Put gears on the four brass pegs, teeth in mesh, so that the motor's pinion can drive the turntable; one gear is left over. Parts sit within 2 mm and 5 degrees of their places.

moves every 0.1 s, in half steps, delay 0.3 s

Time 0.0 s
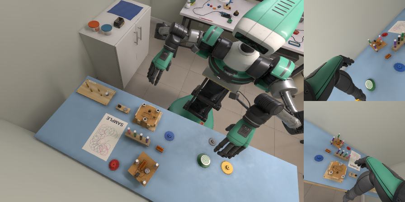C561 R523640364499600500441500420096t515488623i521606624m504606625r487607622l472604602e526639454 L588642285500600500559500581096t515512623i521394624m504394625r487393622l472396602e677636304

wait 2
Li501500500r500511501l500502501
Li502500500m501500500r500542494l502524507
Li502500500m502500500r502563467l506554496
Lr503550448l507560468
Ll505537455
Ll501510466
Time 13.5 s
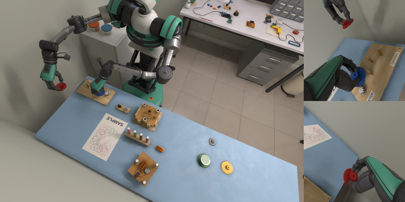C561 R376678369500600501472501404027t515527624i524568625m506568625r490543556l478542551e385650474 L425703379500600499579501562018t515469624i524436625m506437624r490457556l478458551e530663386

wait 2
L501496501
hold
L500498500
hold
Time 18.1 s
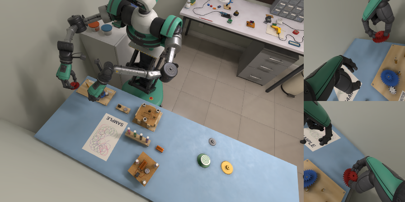C561 R400686379499600500474500403027t515527624i523568626m506568625r490543556l478542551e382655483 L433681353500600501578499562034t515478624i524430625m506429625r490460566l478461559e535652383

R569546529
R549552521501498501500
R526544511 L500500500
R510532504501498499500
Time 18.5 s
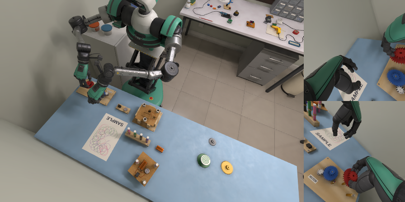C561 R415693386499600500476500403027t515527624i523568626m506568625r490543556l478542551e382659484 L434680351500600501578500562034t515478624i524430625m506429625r490460566l478461559e535652383

R503518503
R501506501
hold
hold
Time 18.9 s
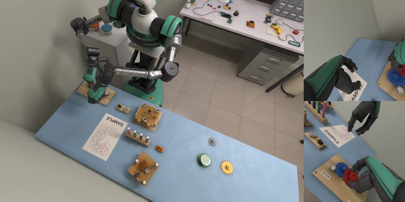C561 R420701388499600501477501403027t515527624i523568626m506568625r490543556l478542551e382662485 L434680351500600501578500562034t515478624i524430625m506429625r490460566l478461559e535652383

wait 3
R499498501
hold
hold
R500498500
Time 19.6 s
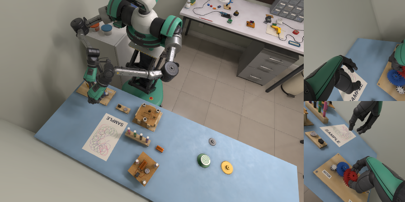C561 R420701388499600501477501403027t515527624i523568626m506568625r490543556l478542551e382662485 L434680351500600501578500562034t515478624i524430625m506429625r490460566l478461559e535652383

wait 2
R501504501497498497500
R501508501494496494500t500520494m501491497
R501510501
R500510500
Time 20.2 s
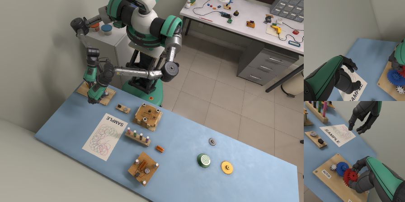C561 R420701388500600500477500403027t515527624i523568626m506568625r490543556l478542551e382662486 L434680351500600501578500562034t515478624i524430625m506429625r490460566l478461559e535652383

R500512500
R500512500
R500510500
R500510500t503520494
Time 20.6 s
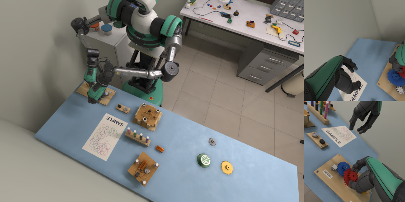C561 R420703388502600499478499402027t514527624i524568626m507569625r490543556l478542551e382663487 L434680351500600501578500562034t515478624i524430625m506429625r490460566l478461559e535652383

R500510500
R500512500
R500510500
R500510500
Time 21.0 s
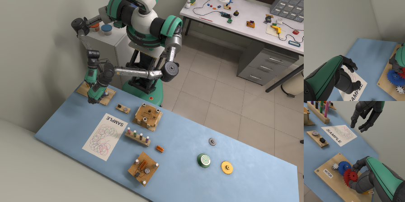C561 R421706388502600499478499402027t514527624i524568626m507569625r490543556l478542551e382664487 L434680351500600501578500562034t515478624i524430625m506429625r490460566l478461559e535652383

R500510500
R500510500
R500506500
Rt504520494
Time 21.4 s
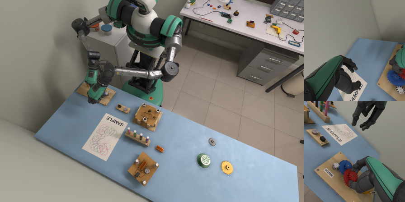C561 R421708388502600499478499402027t514527624i524568626m507569625r490543556l478542551e382665488 L434680351500600501578500562034t515478624i524430625m506429625r490460566l478461559e535652383

hold
hold
R500500500501500499500t501510498i499495499m499495499 L506500494499496499500
Rt499500500i500499500m500501500 L512498487499490499500
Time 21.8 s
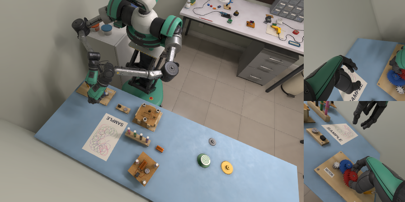C561 R421709388502600498479499402027t515526624i524568626m507569625r490543556l478542551e383665488 L434680351500600501578500562034t515478624i524430625m506429625r490460566l478461559e535652383

Rt499499500i500501500 L522498477500482500500
Rt500499500i500502500m501502500 L530498468500474500500
Rt500499500i500502500m500502500 L536498459500468500500
R500498500t500498500i500503500m500503500 L538496457499464499500
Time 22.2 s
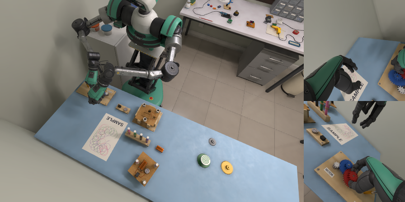C561 R421709388502600499479499402029t514525625i524569626m507569625r490543556l478542551e383665488 L436680349500600500575500566034t515478624i524430625m506429625r490460566l478461559e536651383

R500490500t500491500i500508500m500508500r500499504l500499503 L539498459499466499500
R500476500t501491499m500506500 L534498464500470500500
R499452499t501495500i500503500m499502500r500498507l501498506 L526498472500478500500
R497430494m499500500l500499503 L517498483499486499500
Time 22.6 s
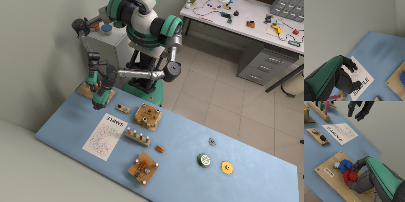C561 R421708388502600499478500402038t514521625i524573626m507574625r490543557l478542552e382665487 L445680340501600500555500584034t515478624i524430625m506429625r490460566l478461559e539651382

R488416481500502500500t500495500i500505499m499505500r500500503l500500503 L507500493499492499500
R479414467501502501500t500490500i500510499m500510500r500500502l500500502
R475422460501502501500i500509500r500500502 L500500500500500500500
R473434461501504501500t500495500
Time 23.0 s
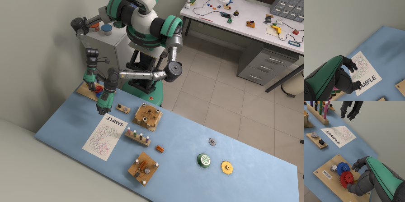C561 R420698387502600499478499402046t515516624i524577626m506577625r490541563l478540556e382660485 L449679335501600500545500589034t515478624i524430625m506429625r490460566l478461559e539651382

R481454471r500500502l501500501
R490470482
R494486492
Rl500499501
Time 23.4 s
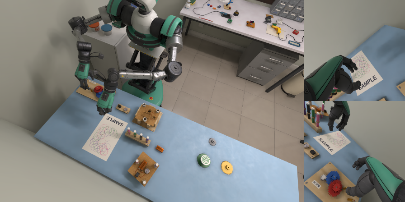C561 R414682378501600500476500403065t515507624i524587626m506587625r490541565l478540559e384654477 L449680335501600500544500590034t515478624i524430625m506429625r490460566l478461559e539651382

hold
hold
hold
hold
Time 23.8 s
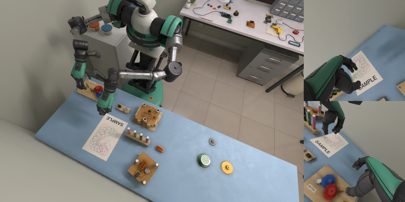C561 R413680377501600500476500403065t515507624i524587626m506587625r490541566l479539560e384653476 L449680335501600500544500590034t515478624i524430625m506429625r490460566l478461559e539651382

B501504502
B503511506
B505519511
R507500496501500501500 B507527516
B509536521
R506498497 B511543525
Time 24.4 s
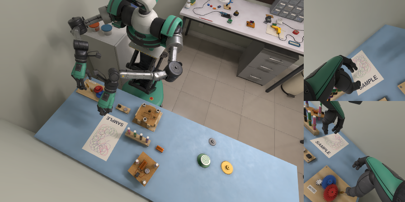C561 R416680375501600500477500403065t515507624i524587626m506587625r490541566l479539560e387653472 L452679333501600499543500590034t515478624i524430625m506429625r490460566l478461559e544651380

B513549529
B514554532
B515559534
B516563537
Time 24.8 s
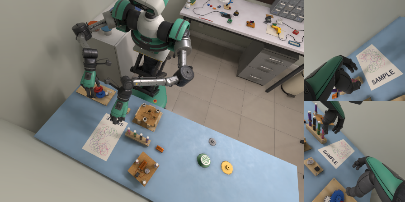C561 R440680355501600500484500401065t515507624i524587626m506587625r490541566l479539560e402653451 L479679316501600500536500593034t515478624i524430625m506429625r490460566l478461559e566651371

B517566539
B517569541
B517570541
B517570541
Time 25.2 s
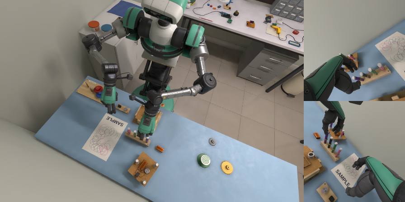C561 R471680333501600500494500400065t515507624i524587626m506587625r490541566l479539560e428653422 L513680299501600500527500596034t515478624i524430625m506429625r490460566l478461559e599651360

B517569541
B517568540
B516565538
B515561536
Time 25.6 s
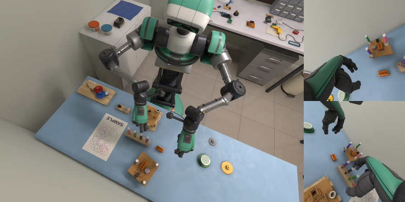C561 R519680307500600501507501400065t515507624i524587626m506587625r490541566l479539560e460653392 L566680279501600500514500599034t515478624i524430625m506429625r490460566l478461559e637651352

B514557533
B513551530
B512545526
B510538523
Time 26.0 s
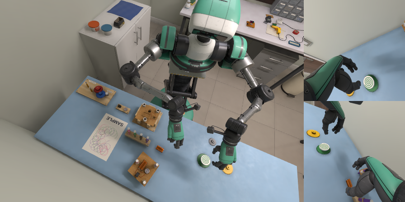C561 R555680293500600501517501401065t515507624i524587626m506587625r490541566l479539560e491653370 L604680269500600500504500600034t515478624i524430625m506429625r490460566l478461559e672651349

B508531518
B506523514
B505515509
B502507504
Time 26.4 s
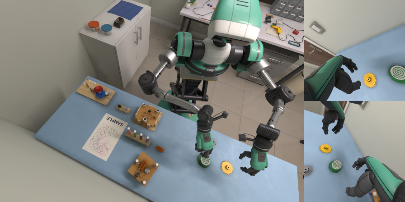C561 R586680284500600501525501403065t515507624i524587626m506587625r490541566l479539560e513653358 L637680264500600500496500600034t515478624i524430625m506429625r490460566l478461559e694651349

hold
hold
hold
hold
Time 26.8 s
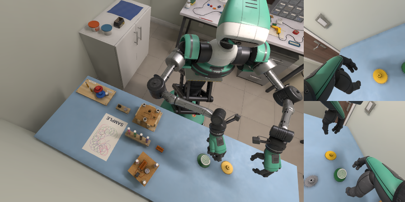C561 R593680283500600501526501404065t515507624i524587626m506587625r490541566l479539560e518653355 L644680264500600500495500600034t515478624i524430625m506429625r490460566l478461559e699651349

hold
R504514493
R505530486
R511558474
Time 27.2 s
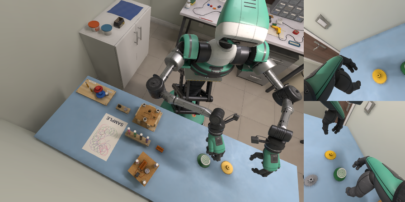C561 R592680283500600501526500404065t515507624i524587626m506587625r490541566l479539560e518653355 L643680264501600500495500600034t515478624i524430625m506429625r490460566l478461559e699651349

R517580464
R520592461499498501500
R517590464
R511572477
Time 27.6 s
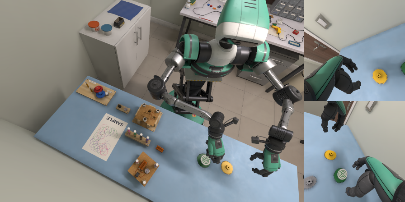C561 R594689279500600501526501404065t515507624i524587626m506587625r490541566l479539560e521657354 L643679264501600500495500600034t515478624i524430625m506429625r490460566l478461559e699651349

R505548489
R503522497
R501506501499500499500
hold
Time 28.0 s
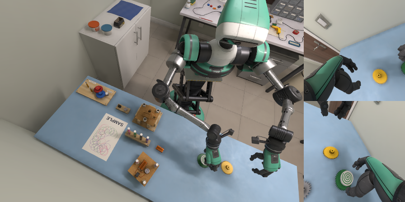C561 R597707273500600501527501404065t515507624i524587626m506587625r490541566l479539560e526662353 L643680264501600500495500600034t515478624i524430625m506429625r490460566l478461559e699651349

hold
hold
R500506500
R499514501
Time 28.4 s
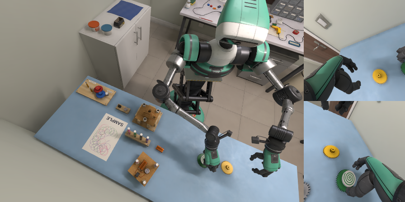C561 R597708273500600500527500404065t515507624i524587626m506587625r490541566l479539560e526663353 L643680264501600500495500600034t515478624i524430625m506429625r490460566l478461559e699651349

R499524501
R497528500t500503500i500498500m500497500
R499524499t500509500i500493500m500492500
R500516500t500512500i500489500m500488500
R500508500t500501500i499500500m500499500
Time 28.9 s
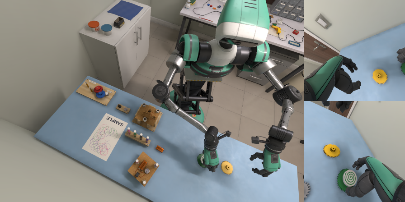C561 R597712273500600500528500404064t515507624i524586626m506586625r490541566l479539560e526665353 L643680264501600500495500600034t515478624i524430625m506429625r490460566l478461559e699651349

Rt501505500i499500500m500499500r500500499l500500499
Rt501514498i499496499m500495498r500500497l501500497
R500500500t502521497i500491499m500491498
Rt501518497i500491499m500491498r500500497l501501497
